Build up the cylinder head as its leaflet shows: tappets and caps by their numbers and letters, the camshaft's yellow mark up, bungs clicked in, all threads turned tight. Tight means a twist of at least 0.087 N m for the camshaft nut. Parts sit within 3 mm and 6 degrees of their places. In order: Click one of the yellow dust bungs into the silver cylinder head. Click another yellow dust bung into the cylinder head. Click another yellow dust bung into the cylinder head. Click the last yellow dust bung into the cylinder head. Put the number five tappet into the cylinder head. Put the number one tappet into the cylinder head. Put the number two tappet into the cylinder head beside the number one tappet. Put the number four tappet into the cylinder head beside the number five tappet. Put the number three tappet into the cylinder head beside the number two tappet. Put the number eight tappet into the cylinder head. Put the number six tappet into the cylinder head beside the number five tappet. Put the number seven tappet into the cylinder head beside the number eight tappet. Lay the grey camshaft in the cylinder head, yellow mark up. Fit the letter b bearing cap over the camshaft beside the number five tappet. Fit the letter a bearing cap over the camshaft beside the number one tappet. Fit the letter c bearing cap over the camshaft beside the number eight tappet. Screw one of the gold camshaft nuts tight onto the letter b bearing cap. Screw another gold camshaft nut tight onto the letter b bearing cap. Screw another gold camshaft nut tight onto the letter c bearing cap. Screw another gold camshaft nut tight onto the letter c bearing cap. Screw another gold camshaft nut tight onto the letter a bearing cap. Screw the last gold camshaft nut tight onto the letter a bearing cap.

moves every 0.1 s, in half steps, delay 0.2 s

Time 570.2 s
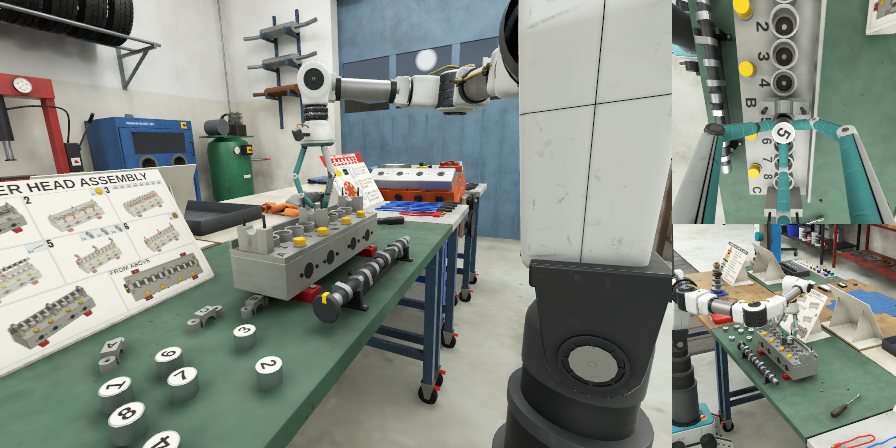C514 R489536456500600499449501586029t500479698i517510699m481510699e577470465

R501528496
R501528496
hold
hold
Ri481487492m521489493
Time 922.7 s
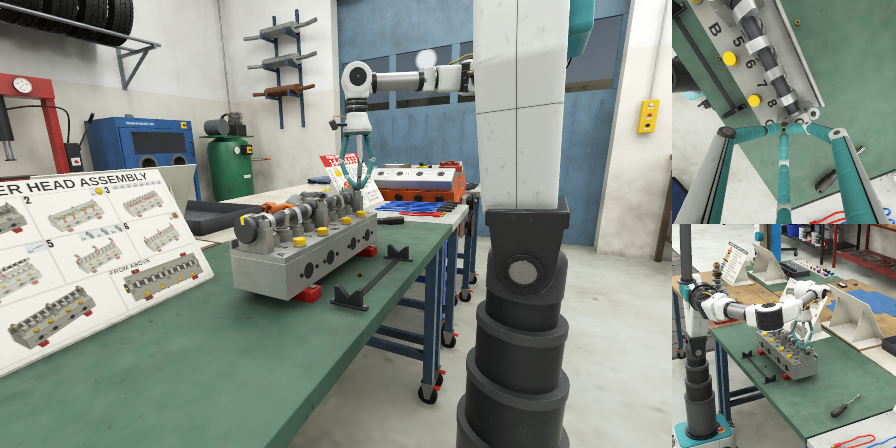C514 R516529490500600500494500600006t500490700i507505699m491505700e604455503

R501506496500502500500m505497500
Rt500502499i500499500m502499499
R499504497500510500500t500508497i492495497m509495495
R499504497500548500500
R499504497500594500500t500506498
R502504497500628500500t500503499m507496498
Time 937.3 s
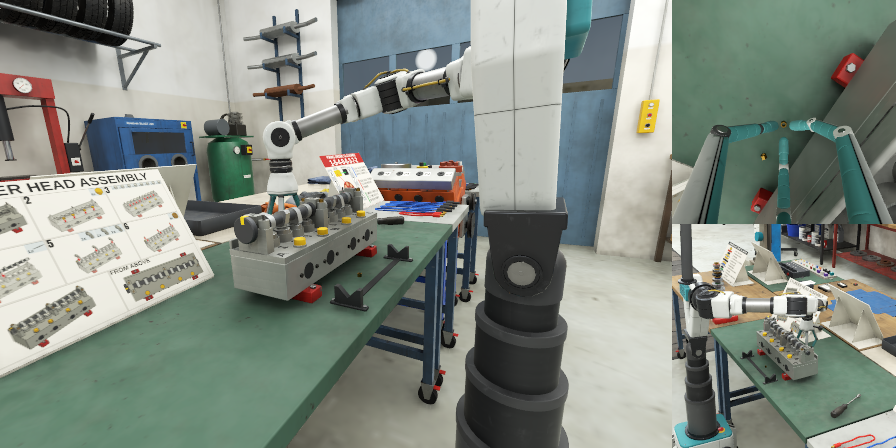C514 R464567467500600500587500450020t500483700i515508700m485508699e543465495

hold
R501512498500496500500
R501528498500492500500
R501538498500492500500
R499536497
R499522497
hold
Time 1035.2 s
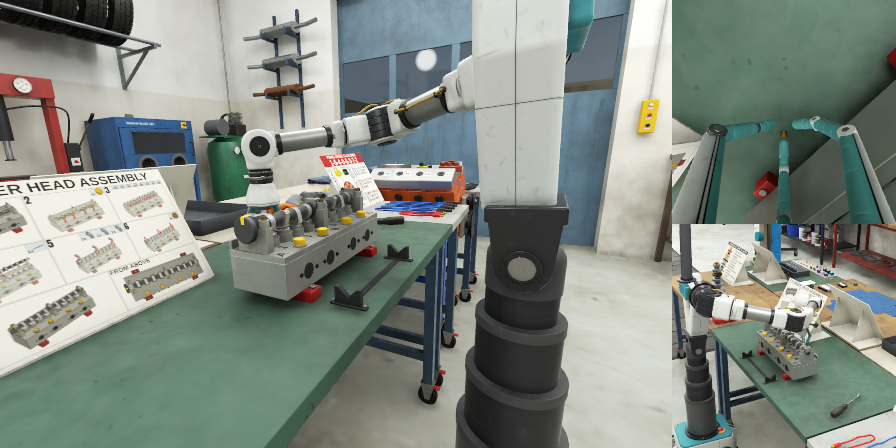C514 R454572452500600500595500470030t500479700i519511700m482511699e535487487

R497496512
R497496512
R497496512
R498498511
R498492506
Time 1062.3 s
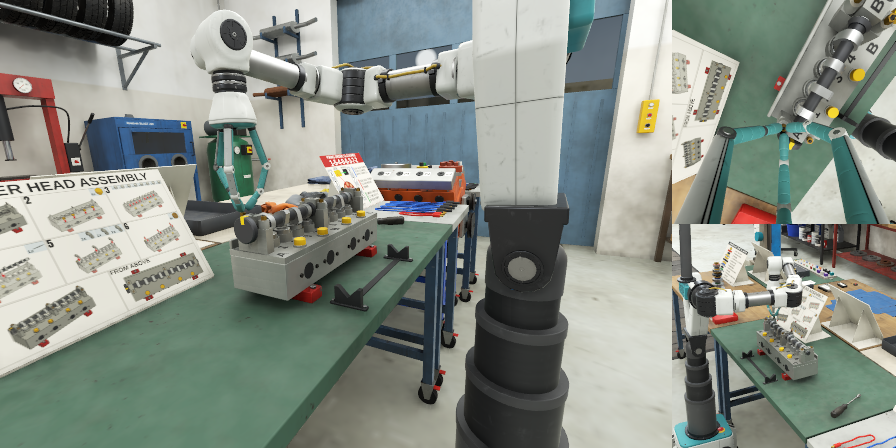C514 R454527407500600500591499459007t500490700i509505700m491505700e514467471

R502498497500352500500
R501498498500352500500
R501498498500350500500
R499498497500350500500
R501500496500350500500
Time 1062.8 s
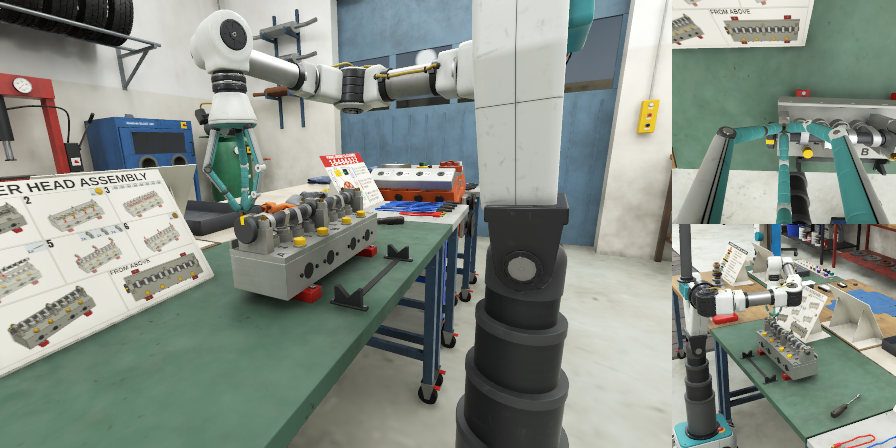C514 R454527407500600500578500563007t500490700i509505700m491505700e514466471

R499498497500350500500
R501498498500350500500
R501498498500352500500
R501498498500352500500
R501498496500350500500
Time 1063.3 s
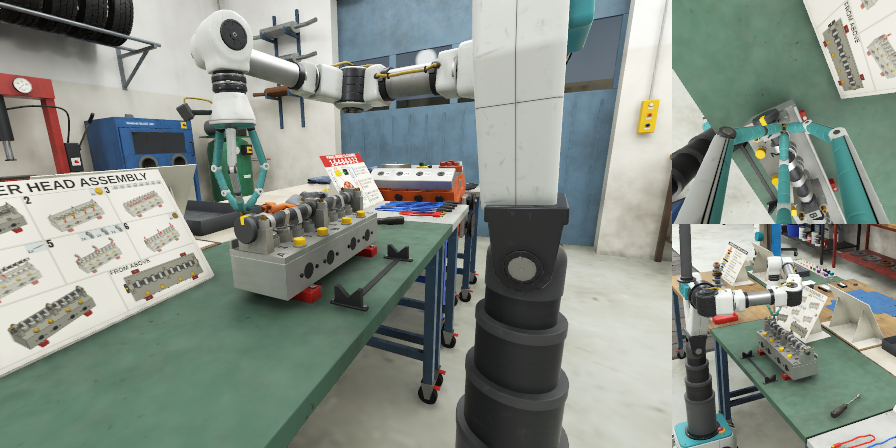C514 R454527407500600500478500598007t500490700i509505700m491505700e514466471

R501500496500350500500
R501508496500350500500
R501514498500358500500
R501514498500400500500
R501508498500448500500
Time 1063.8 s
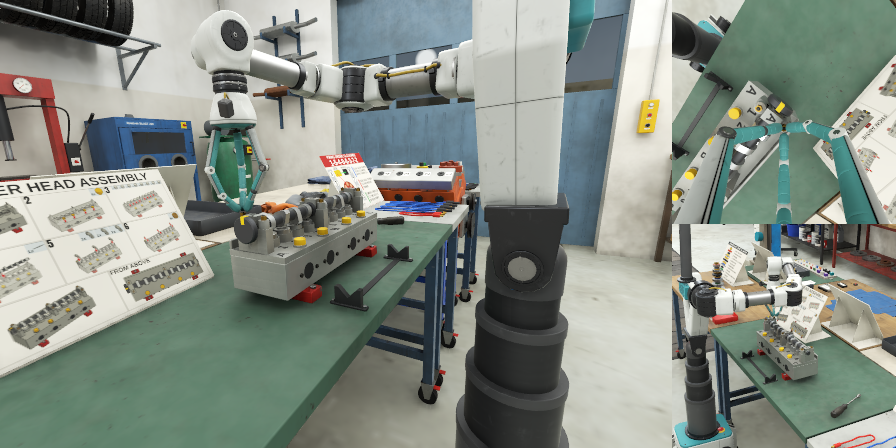C514 R454527407500600500403500524007t500490700i509505700m491505700e514466471

Rt500499500
hold
Rt500498501
Rt500501501i497499500m503498500
R501506498t500503501i496498500m505497500
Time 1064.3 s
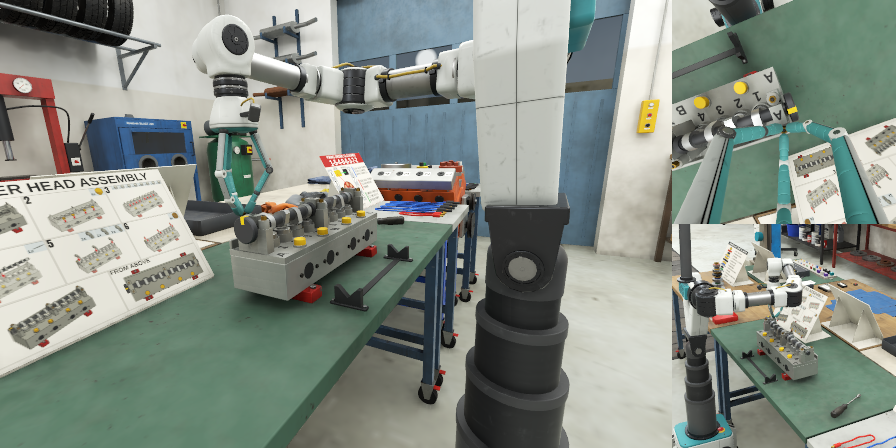C514 R454529407500600499402500480007t500491699i509505700m491505700e514467472

R501508498t500504501i496497500m501499500
R498510499t500505500i500499500
R498510499500508500500t500505497i492495496m510494495
R498512499500550500500t500505497i490494495m513492494
R499508497500598500500t500505498m511493496
R502508497501634498500m509495497
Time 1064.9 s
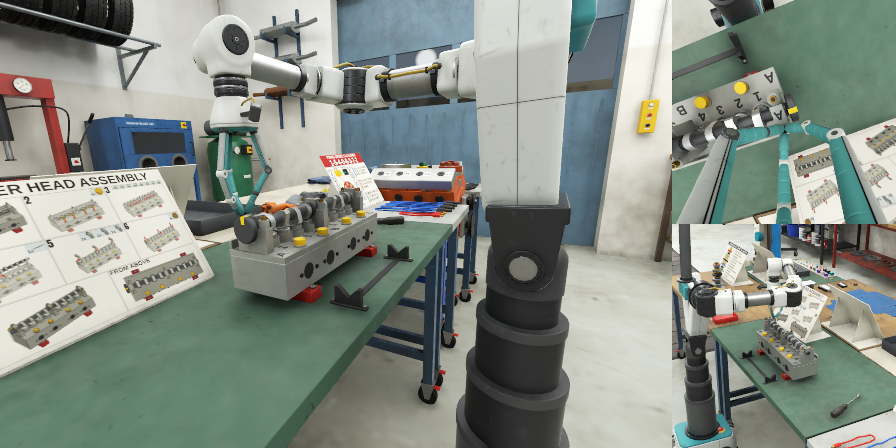C514 R454529407500600499402500481003t500494699i507504700m492505700e514467472

R502508497501648498500t500506498i490495497m510494497
R502510497501650498500t500507498i489494496m511493496
R502510497500652500500t500508497i488493495m513492495
R502510497500652500500t500509496i486493494m514492494
R502510497500652500500t500510496i485492493m516491493
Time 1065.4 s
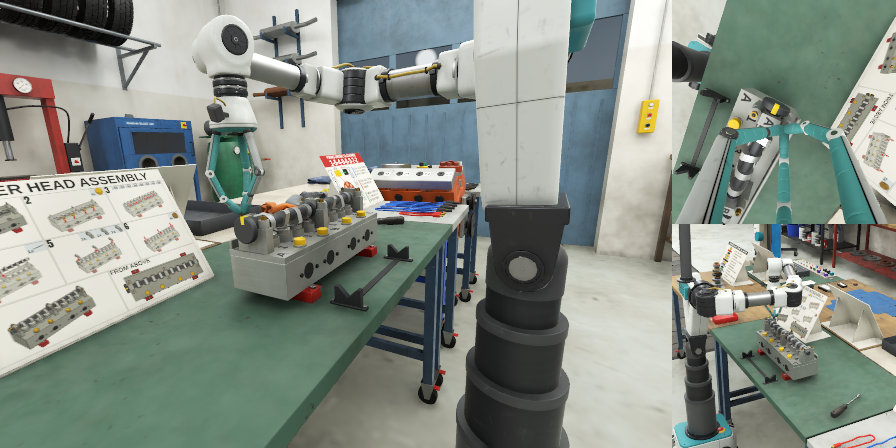C514 R454529407500600500422500563000t500495698i505502698m495503698e514467471

R501508496500652500500t500511496i484491493m517490493
R501508496500652500500t500512495i482490492m518490492
R501508496498654499500t500513494i481489491m519489491
R499508497498654499500t500514494i480489490m521488490
R499508497498652499500t500515494i479488490
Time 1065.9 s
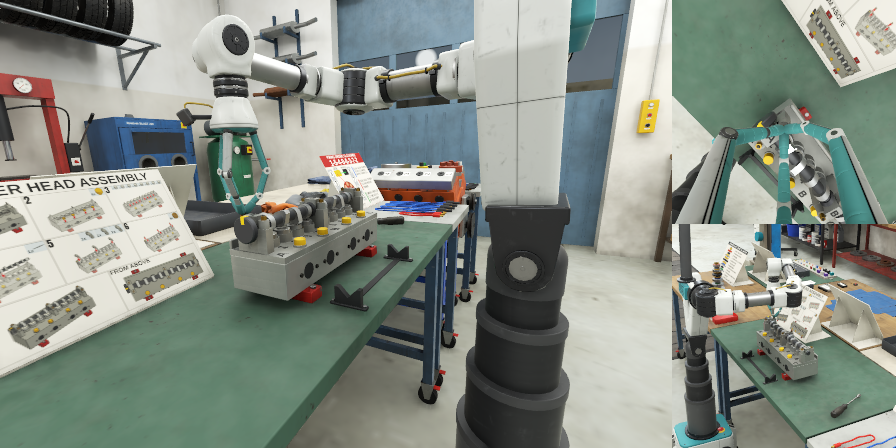C514 R454529407499600500521500598000t500495698i505502698m495503698e514467471

R499508497500652500500
R499508497501652498500
R499508497501652498500
R499508497501652498500
R499508497500654500500
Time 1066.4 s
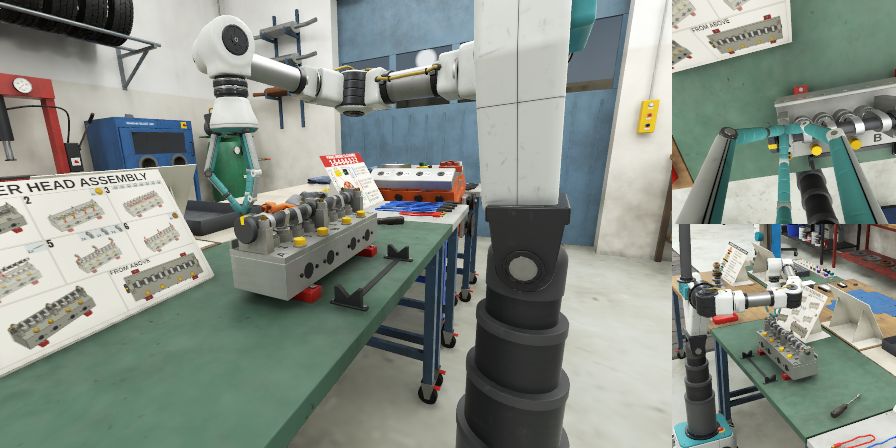C514 R454529407500600500597500525000t500495698i505502698m495503698e514468471

R499508497500654500500
R499508497500654500500
R499508497501652498500
R501508498501652498500
R501508498501652498500e502518501
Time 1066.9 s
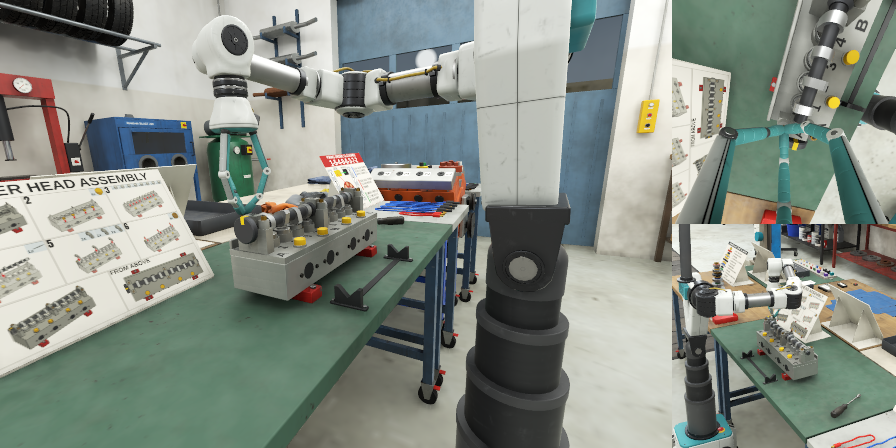C514 R454529407500600499565500424000t500495698i505502698m495503698e514469471

R501508498500644500500e502520501
R501508498500604500500
hold
hold
R501508498501506498500
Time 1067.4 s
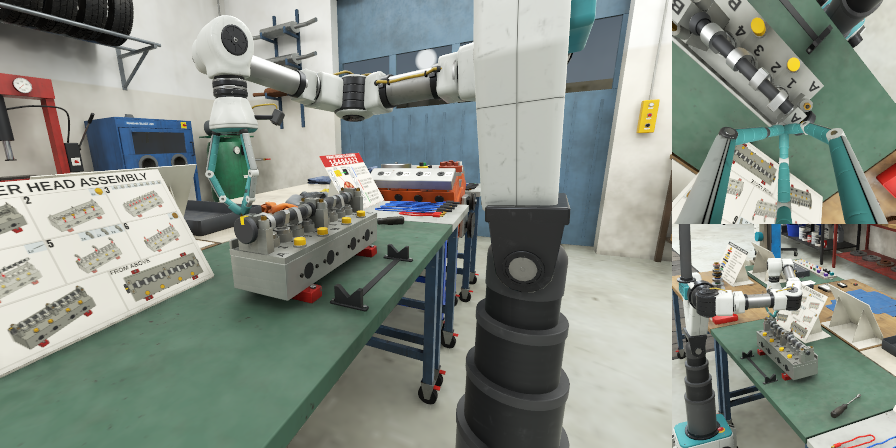C514 R454529407500600499468499405000t500495698i505502698m495503698e513471471

hold
hold
R501496498
R501486498500492500500t500510496i485492493m515491493
R501484498500452500500t500501499i496498498m504497498
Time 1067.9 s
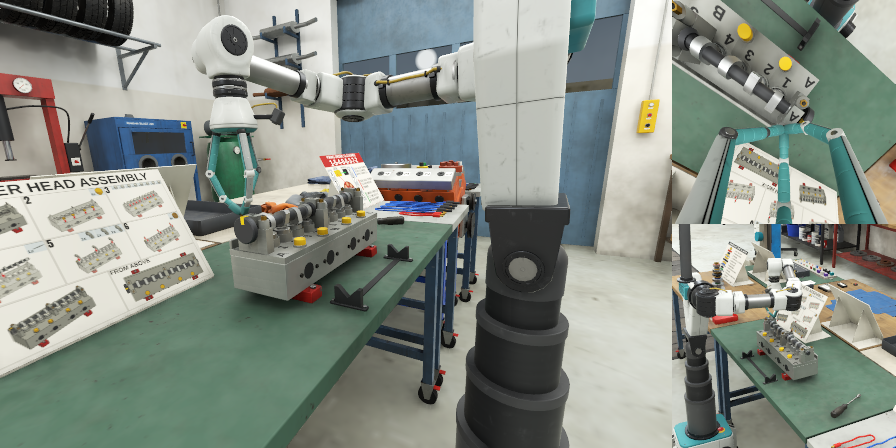C514 R454529407500600499461500408000t500495698i505502698m495503698e513471471

R501484498500406500500t500495502i503502501m497502501
R502490497502374501500t500495502i504503501m496503501
R502498497502360501500
R502498497500358500500
R501498498500356500500m499500500
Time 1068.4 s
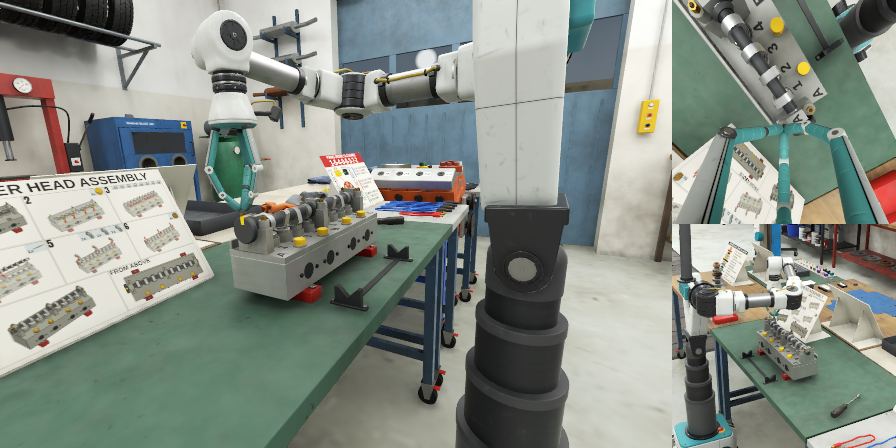C514 R454527407500600500503500400004t500491699i507504699m493504699e513470471

R501498498500356500500
R499500497502356501500
R501500496502356501500
R501498496500356500500
R501498498500356500500
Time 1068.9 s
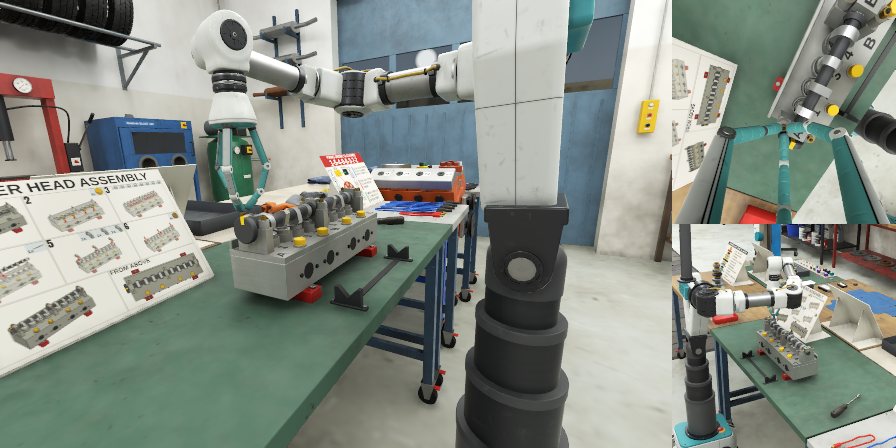C514 R454527407500600500589500454007t500490699i509505699m491505699e513469471

R501498498500356500500
R501498498500356500500
R501498496500356500500
R501498496500356500500
R501498496500356500500
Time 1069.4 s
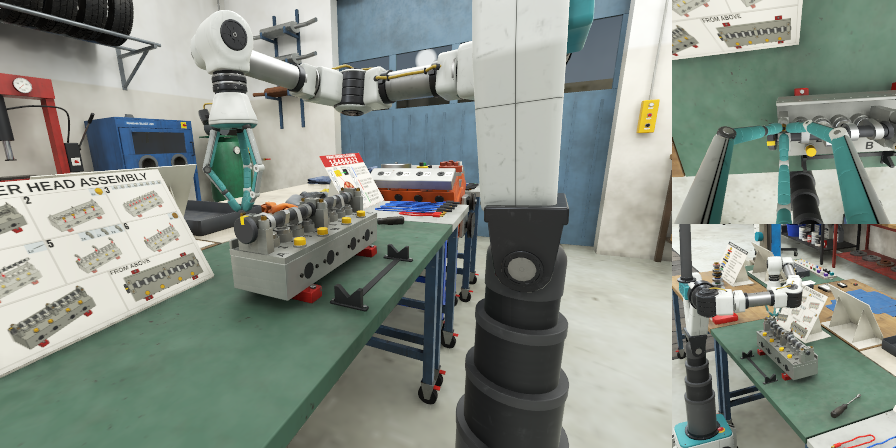C514 R454527407500600500583500555007t500490699i509505699m491505699e513468471

R501498498500356500500
R501500498500356500500
R501508498500356500500
R501516498500364500500
R501516498500404500500
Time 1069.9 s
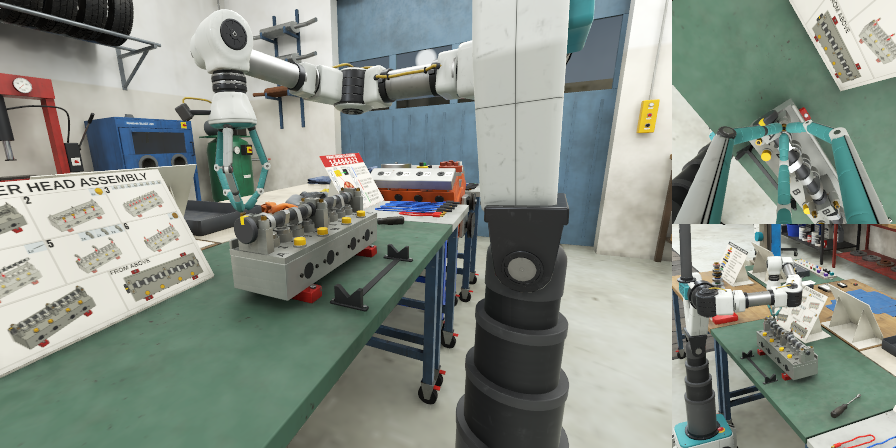C514 R454527407500600500492500600007t500490699i509505699m491505699e513467471

R499508497500448500500
hold
R501504498
Rt500498500
Rt500501500i498499500m502499500
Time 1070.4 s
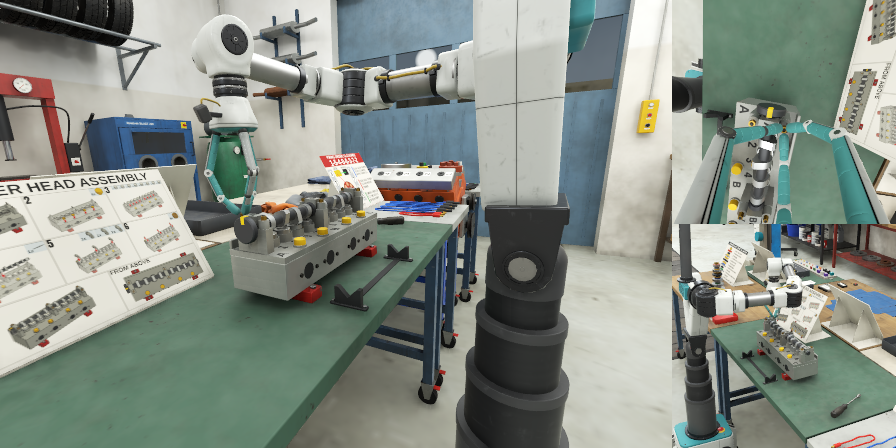C514 R454529407500600500434500575007t500491699i509505699m491505699e514468471

R501506498t500503501i496498500m504498500
R501508498t500502501
Rt500503501i501500500m499500500
R500510500500510500500t500504500
R500510500500550500500i501500500
R497510501502596501500t500502499i496497498m504497498
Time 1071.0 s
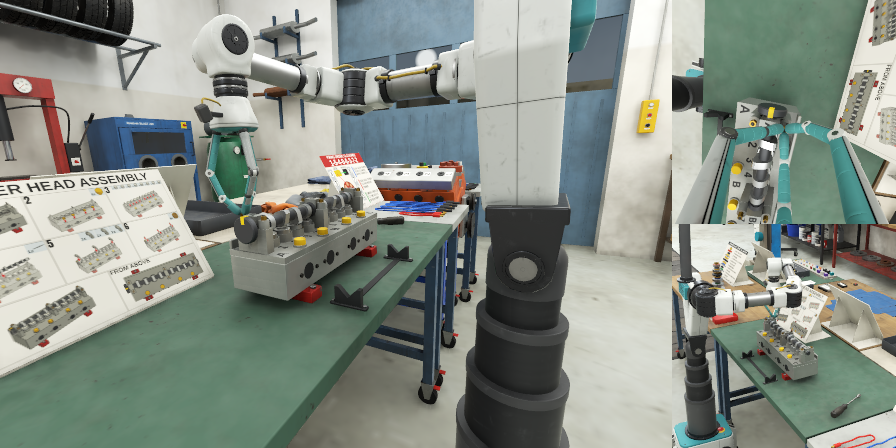C514 R454529406500600500433500575004t500493699i507505700m492505700e514468471

R497510501502630501500t500505497i490494496m510494496
R498508499503642499500t500504498
R499508497500646500500
R499508497500646500500t500506498i490495497m509495497
R501508498500648500500t500507498i489495496m510495496
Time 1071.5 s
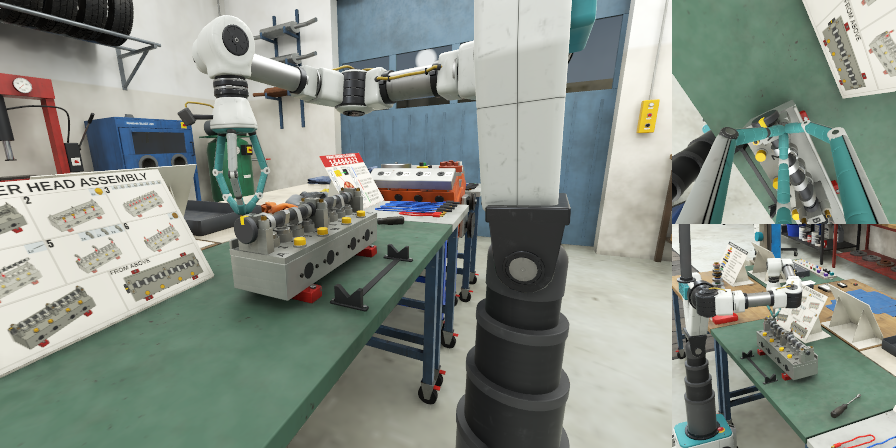C514 R454529407500600500501500600000t500495698i507503698m494503698e514468471

R501508498501648498500t500508498i487494496m512494496
R501508498501648498500t500509497i486493495m513493495
R501508498501646498500t500510496i485492494m514492494
R501508498500646500500t500511495i483491493m516491493
R501508498500646500500t500512495i482491492m517491492
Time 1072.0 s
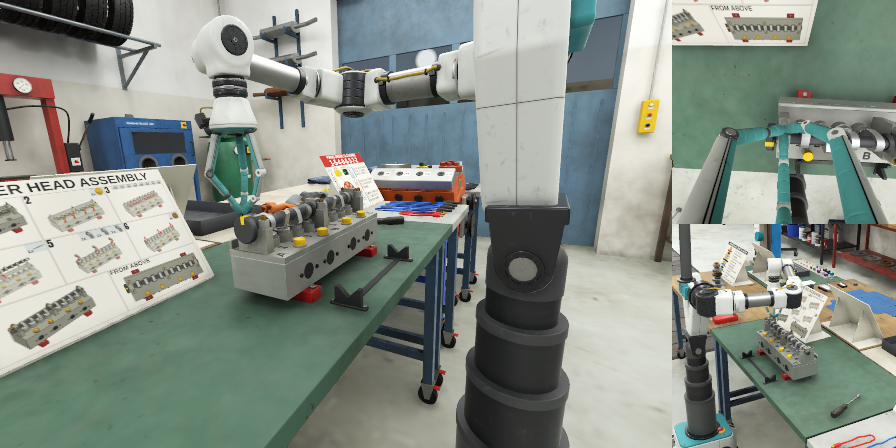C514 R454529407500600500588500547000t500495698i506503698m494503698e513469471

R501508498500648500500t500514495i481490492m518490492
R501506498501648498500t500515494i480489491m520490491
R501506498501648498500i479489491m521489491e499518497
R501506498501646498500
R501506498500646500500
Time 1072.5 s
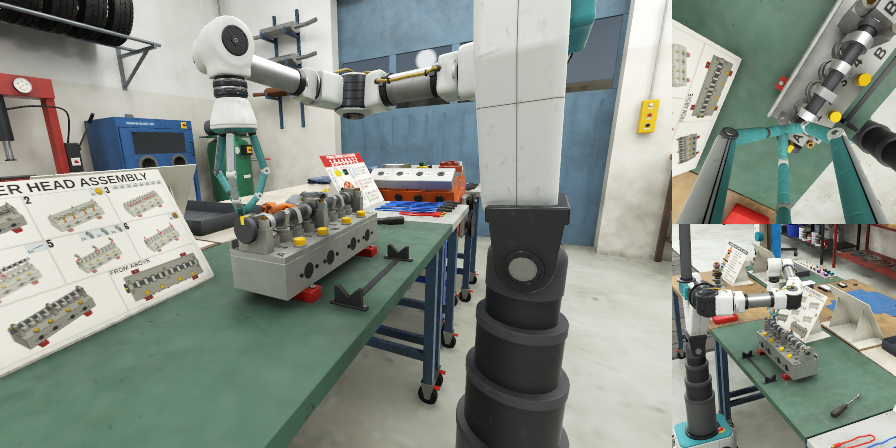C514 R454529407500600500584500445000t500495698i506503698m494502698e514470471

R501506498500646500500i479489490
R501506498500648500500
R499506497500640500500
R499506497501600498500
R499506497501554498500
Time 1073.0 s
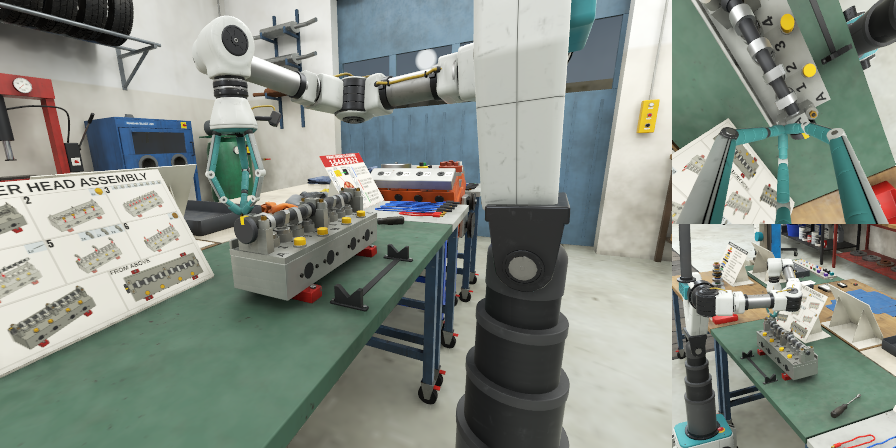C514 R454529407500600500493500400000t500495698i505503698m494502698e514472471

hold
hold
hold
R501494498
R501484498500492500500t500510496i485492494m516493494e503474507
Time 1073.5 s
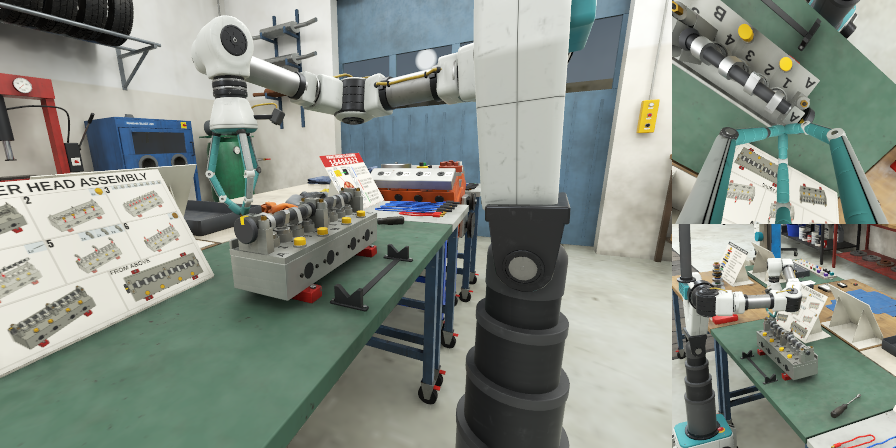C514 R454529407500600500461500408000t500495698i505503698m494502698e513473470

R501482498500452500500t500501499i496497498m505499498e505464508
R501484498500406500500t500495502i503501501m497502501e503468507
R502492497500374500500t500494502i504502501m496503501
R499498497500362500500
R499498497500358500500
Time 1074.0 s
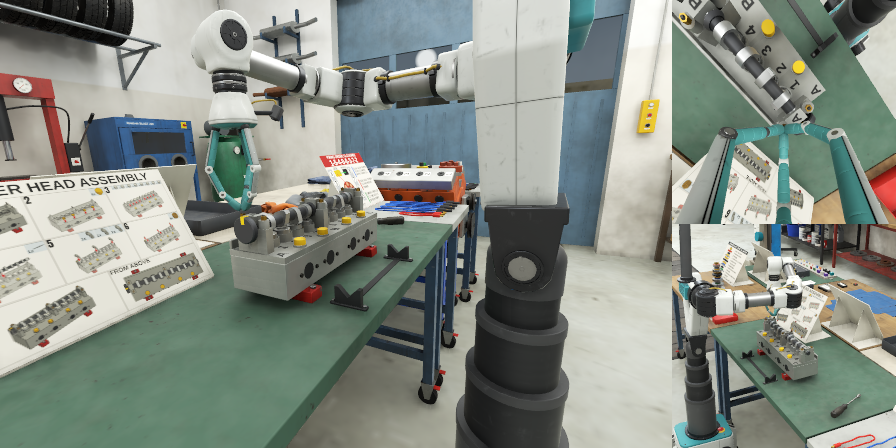C514 R454527407500600500493500400002t500493699i506504699m493503699e513468471

R501498496500356500500
R502498497500356500500i501500500
R501498496500356500500
R501498498500356500500
R502500497500356500500
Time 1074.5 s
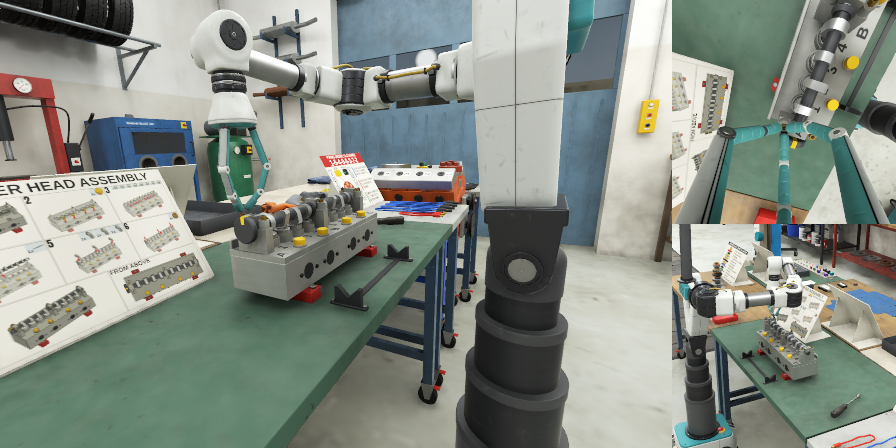C514 R454527407500600500583500444008t500490700i509505699m491505699e513467471

R501500498500356500500
R501500498500356500500
R499498497500356500500
R501498496500356500500
R501498496500356500500
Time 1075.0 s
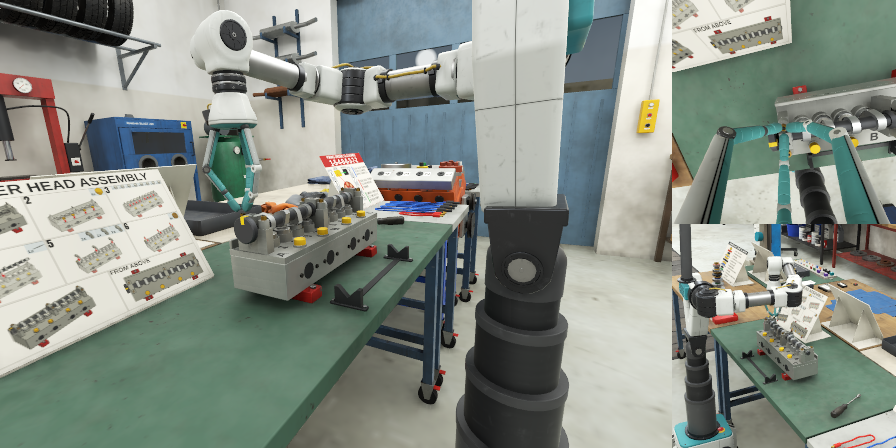C514 R454527407500600500589500546008t500490700i509505699m491505699e513467471

R502498497499356502500
R501498498499356502500
R501500498500356500500
R499508497500356500500
R499514497500364500500
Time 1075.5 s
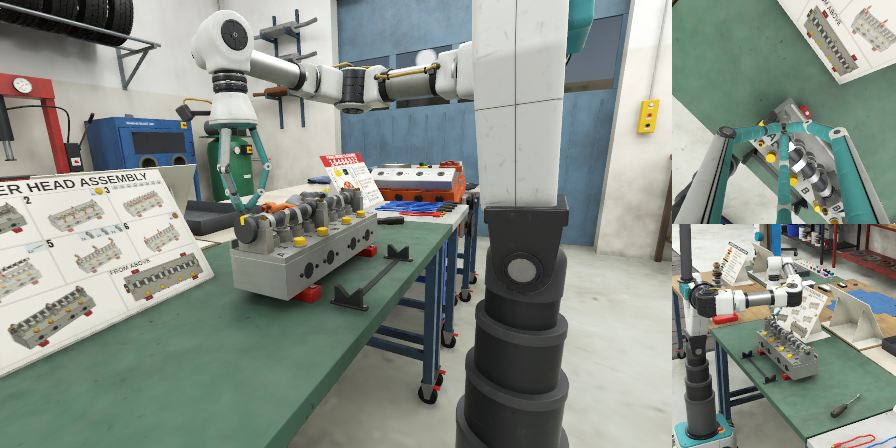C514 R454527407500600500503500600008t500490700i509505699m491505699e514466471

R499514497500404500500
R501508498500448500500
hold
R501504498
hold
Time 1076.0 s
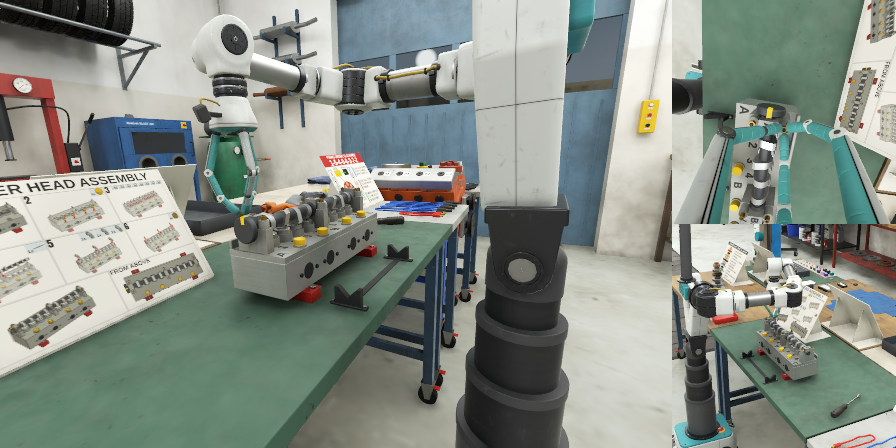C514 R454529407500600500434500575007t500491699i509505699m491505699e514467471

Rt500501500i498499500m502499500
R501506498t500504500i496498500m504497500
R501508498
R501510498i496498500m504497500
R501508498500510500500t500504500i499500500m501500500
R501508498500548500500t500503499i495497498m506497498
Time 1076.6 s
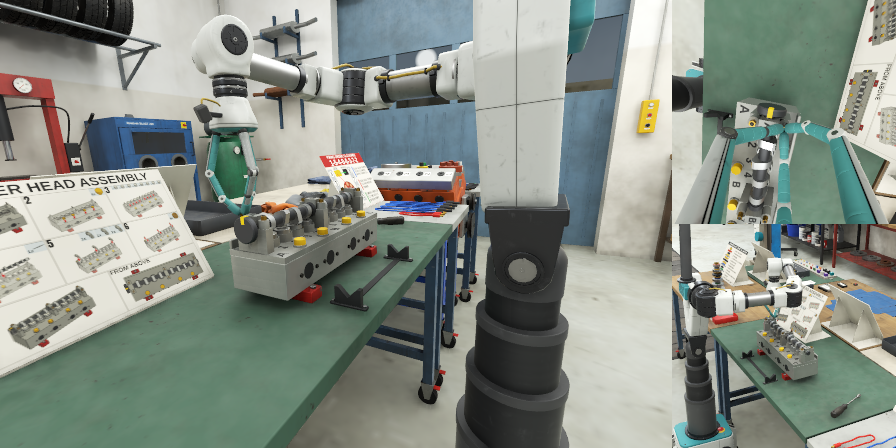C514 R454529407500600500433500575002t500494699i507504699m493504700e514467471

R501508498500594500500t500507497i489494495m511494495
R501508498500628500500t500507497i488493495m512492495
R501508498501642498500t500509497i487493495m512492495
R501508496501646498500i486492494m513491494
R501508496501648498500t500511496i485492494m515491494
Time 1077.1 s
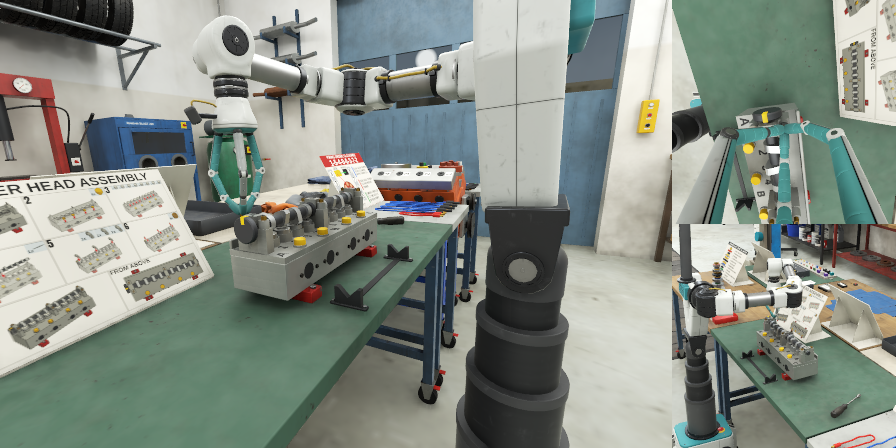C514 R454529407499600499470500595000t500495698i505503699m495504699e514468472

R501508496500648500500t500512496i484491493m516490493
R501508498500648500500t500513495i482490492m518489492
R501508498500648500500t500514494i481489491m519488491
R501508498501648498500t500515494i480488491m520488491
R499508497501646498500t500516494i479487490m522487490
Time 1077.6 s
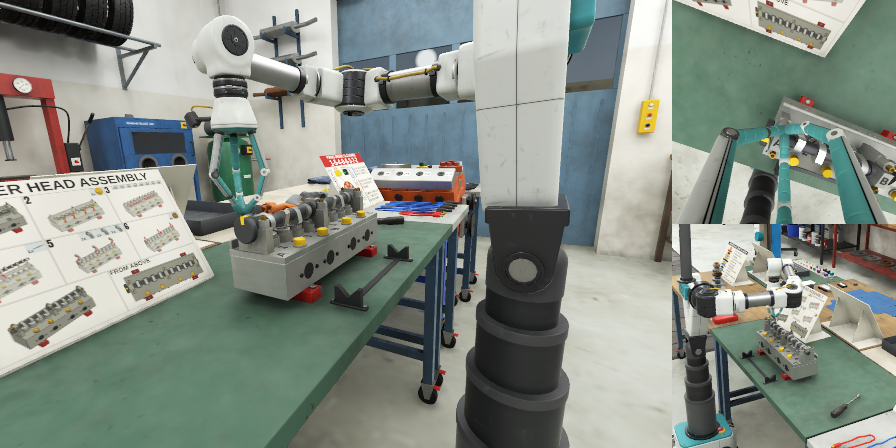C514 R454529407500600500569500572000t500496698i505503699m495503699e514468471

R499508497501646498500
R501508498500646500500t500516493
R501508498500648500500
R501506498500648500500
R499506497501648498500
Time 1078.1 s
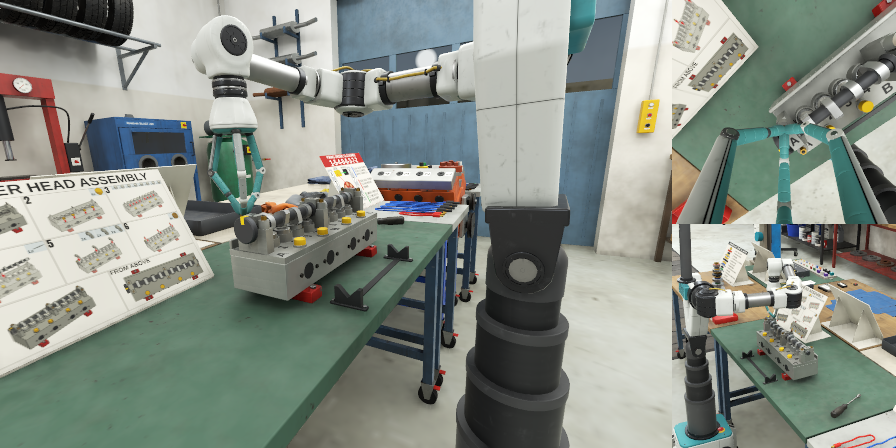C514 R454529407500600500597500475000t500496698i505503699m495503699e513469471

R499506497501646498500
R501506498500646500500
R501506498500648500500
R501506498500640500500
R501506498501600498500
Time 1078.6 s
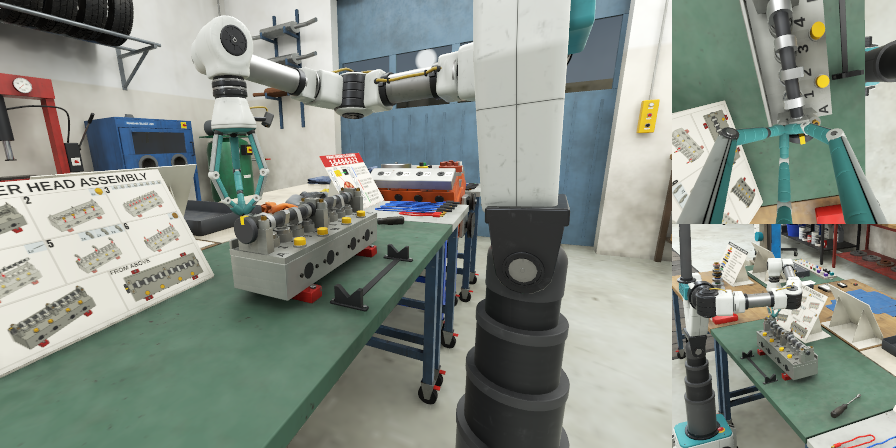C514 R454529407500600500524500403000t500496698i505503699m495503699e513470471

R501506498501554498500
hold
hold
hold
R501494498
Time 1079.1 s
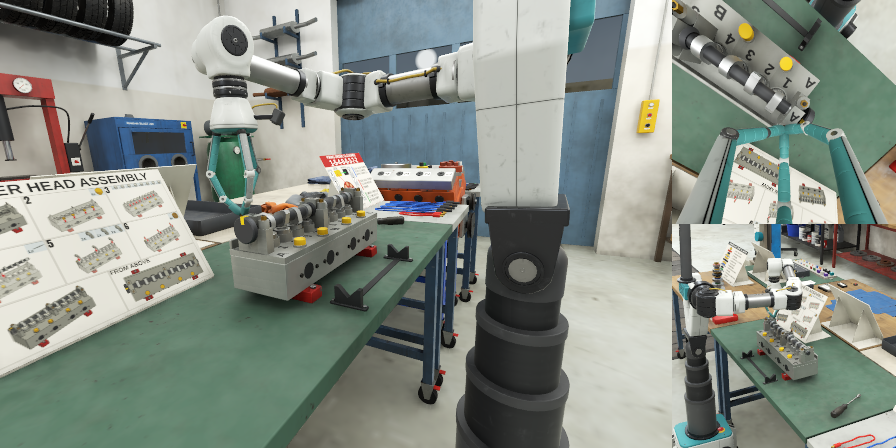C514 R454529407500600500461500408000t500496698i505503699m495503699e513470471

R501484498500492500500t500511496i484491493m516490493
R501482498500450500500t500502499i495497498m505496498
R502484497500404500500t500496501i502501500m497501500
R502492497500368500500t500495501i504501500m496501500
R499498497500356500500i503501500
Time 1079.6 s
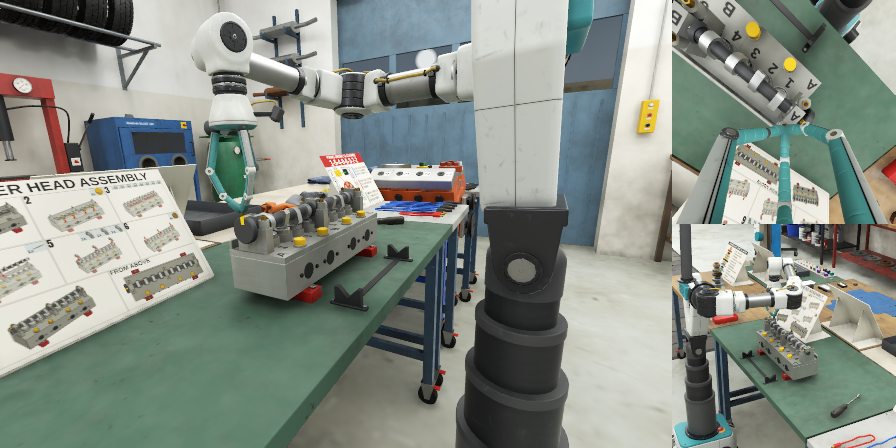C514 R454527407500600499475499403000t500495698i505503699m496503699e513469471

R499498497502352501500
R502498497502350501500
R502498497502350501500
R501498496500350500500
R499498497500350500500
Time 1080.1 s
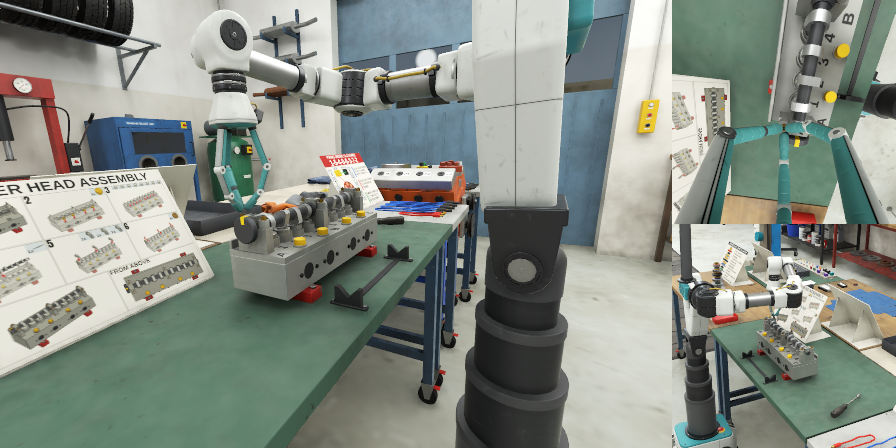C514 R454527407500600500572500431005t500491699i508504699m492504699e513468471

R499498497500350500500
R502498497500350500500
R502500497500352500500
R502500497500352500500
R501500498500350500500
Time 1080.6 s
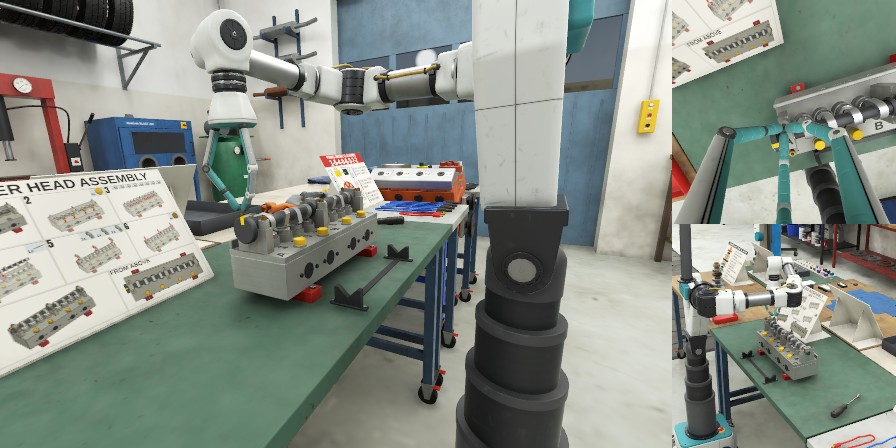C514 R454527407500600500594500534005t500491699i508504699m492504699e513467471

R501498498500350500500
R501498498500350500500
R499498497500350500500
R499498497500350500500
R499498497500350500500
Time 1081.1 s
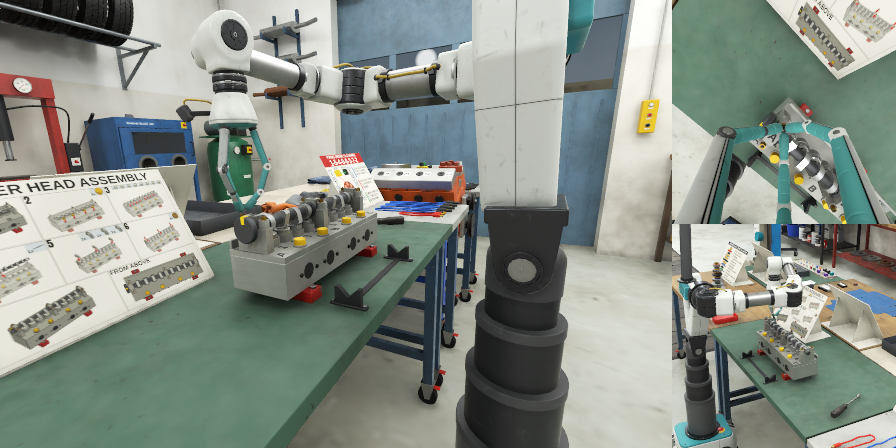C514 R454527407500600500512500599005t500491699i508504699m492504699e514467471

R502498497500352500500
R502498497500352500500
R501500498500350500500
R499504497500350500500
R499510497500358500500
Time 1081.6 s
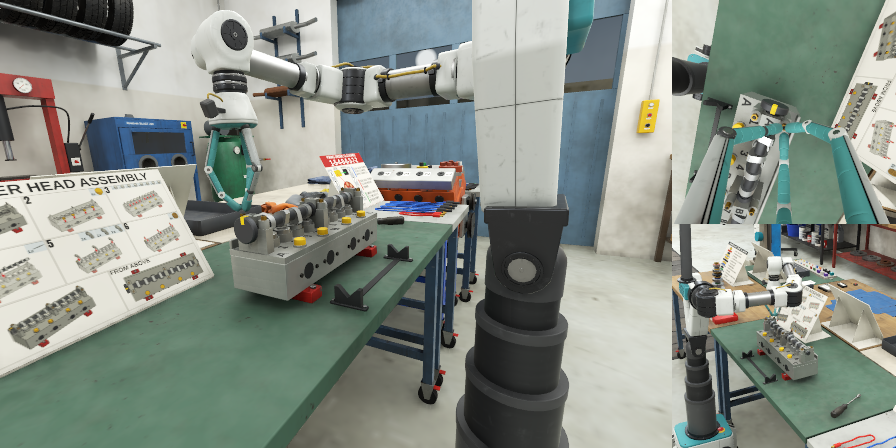C514 R454527407500600500417500555005t500491699i508504699m492504699e514466471

R501514496500400500500
R501516496500446500500
hold
hold
Rt500499501
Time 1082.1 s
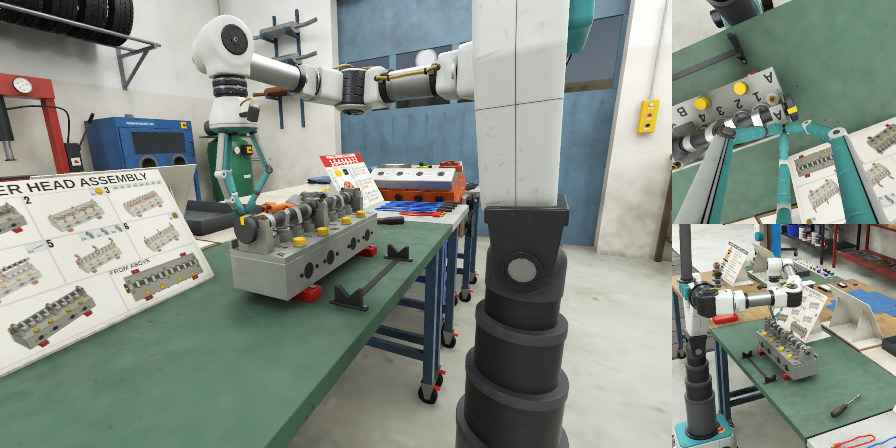C514 R454529407500600500402500481005t500492699i508504699m492504699e514467471

Rt500498502
hold
Rt500500501i499500500m501499500
R498512499t500503501i497498501m503498501
R498516499t500504501
Ri496498500m504498500
R498518499502508501500t500501500i498499499m502499499
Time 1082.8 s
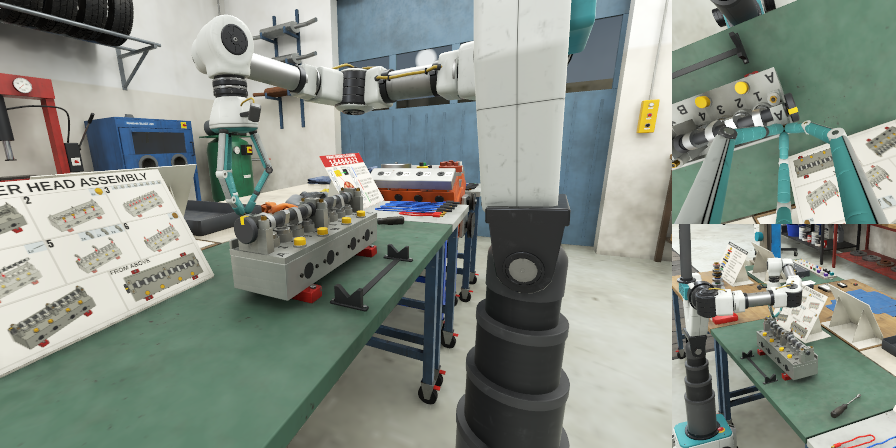C514 R454529407500600500402500479002t500493699i506503700m493504700e514467471

R501516498500540500500t500510495i485493494m515492494
R501516498500578500500t500523489i470484484m530484484
R501516498500606500500t500534482i457477473m543476473
R501516498501616498500m543476473
R502516497501620498500
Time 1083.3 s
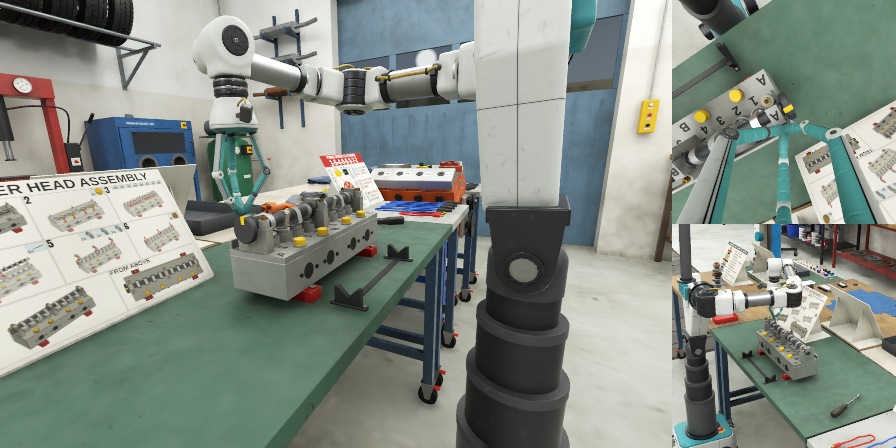C514 R454529407499600499400499506000t500495699i505501698m495502698e514467471

R501516498499620497500
R501516498500620500500
R501514498500620500500
R502514497500620500500
R502514497498620499500
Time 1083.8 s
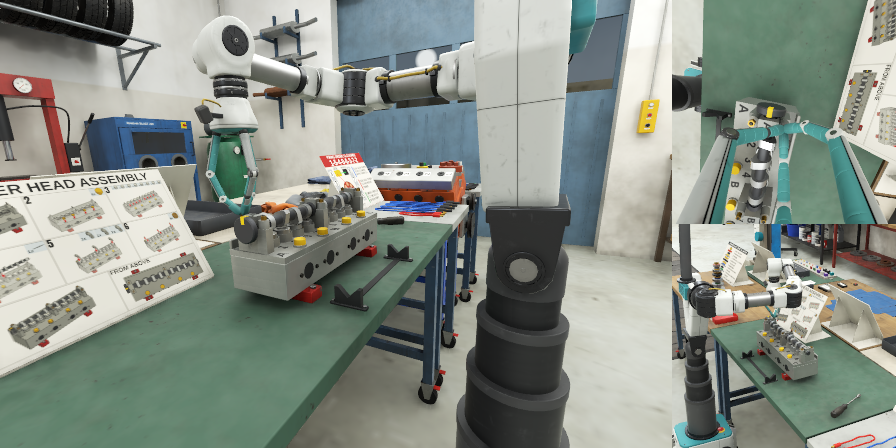C514 R454529407499600500440500580000t500495699i505501698m495502698e514468471

R501514498498620499500
R499514497499620497500
R501514496501620498500
R501514496501620498500
R499514497500620500500
